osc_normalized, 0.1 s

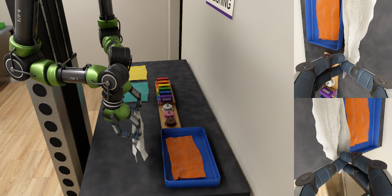R 306 -233 191, 47 11 -87, 85 20 49, 0, tips 0 -5 143, 12 3 145, -12 5 145. L 265 -55 191, 47 11 -87, -85 -20 -48, 0, tips 0 5 141, 12 -6 143, -12 -6 143. Base. Camera 511 -878 737, -20 84 -50, 98 21 -5

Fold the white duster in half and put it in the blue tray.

[0.097, 0.013, 0.010, 0.004, -0.010, 0.005, 1.00, 0.000, 0.000, 0.000, 0.000, 0.000, 0.000, 0.000, 0.000, 0.000, 0.089, 0.008, 0.009, 0.003, -0.009, 0.002, 1.00, 0.000, 0.000, 0.000, 0.000, 0.000, 0.000, 0.000, 0.000, 0.000, 0.000, 0.000, 0.000]
